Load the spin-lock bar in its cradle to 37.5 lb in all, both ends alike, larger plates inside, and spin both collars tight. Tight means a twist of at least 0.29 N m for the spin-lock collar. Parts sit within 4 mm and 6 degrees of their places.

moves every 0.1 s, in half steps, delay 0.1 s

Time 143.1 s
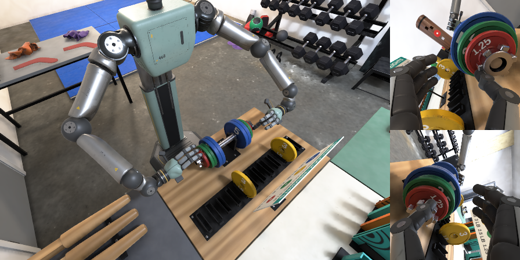C550 R491677359578500562518404478062t500459645i523539647m500539647r477539647e381632363 L572684406422500437466583543064t500543645i523461647m500461647r477461647e580631500

R530524465497500498500 L465478541
R520538478497500498500 L463498542t500498500
R510548490 L465518541500500503500
R497554507497500498500t500498500 L473536530502500504500
R485548522 L483550517t500502500
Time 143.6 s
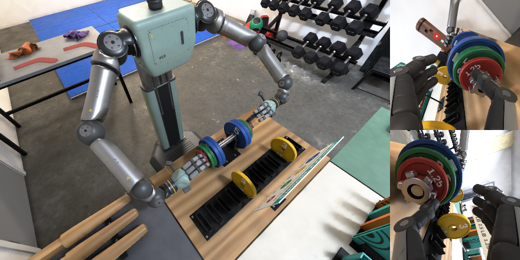C550 R498686352578500563516403480058t500463646i523539647m500539647r477539647e397634360 L563682416422500437464582544059t500538645i523461647m500461647r477461647e578634517

R475536534498502499500t500496499 L496554499502500501500t500503500
R468518543t500495499 L509552482503500500500t500505500
R464496548498500499500 L521536468
R467474545 L530520460500500500500
R475456534 L532500457
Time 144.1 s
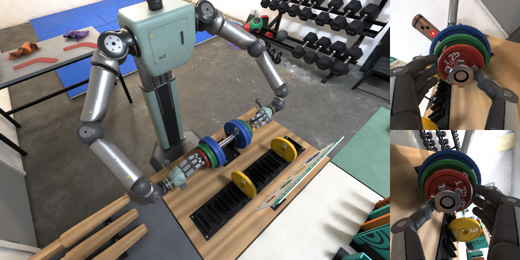C550 R492692360578500562515403482063t500458645i523539647m500539647r477539647e389637363 L564694414422500438463580546063t500542645i523461647m500461647r477461647e577636506

R485446519498500499500 L531482458503500500500
R500444503t500503500 L522464469
R510450490500498497500t500504500 L513454480502500501500t500498500
R512468489t500505500 L506468492t500497499
R507488495498500499500t500505500 L500486500t500496499
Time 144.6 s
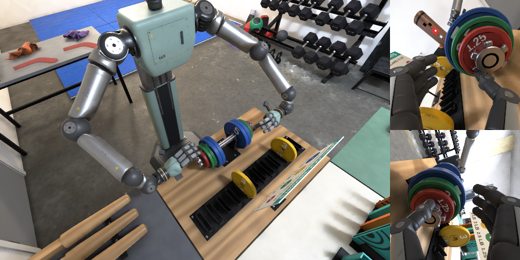C550 R489679363578500563514402483065t500456645i523539647m500539647r477539647e379633364 L572687404422500438462579548065t500544645i523461647m500461647r477461647e578632494

Rt500505500
R499498502 Lt500496500
hold
R501496498 L498494503
R512488484498500499500 L494476508
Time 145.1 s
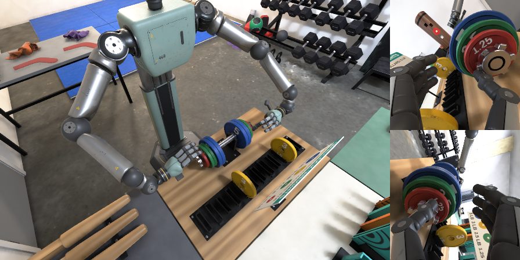C550 R490679363578500562514402483062t500459645i523539647m500539647r477539647e379633364 L572687404422500438462579548063t500542645i523461647m500461647r477461647e578632494

R527484470 L489458514502500501500
R534496463497500498500 L477458525
R532514464 L467472538502500501500
R524534473 L465492544503500502500
R514548486498500499500t500499501 L466510542
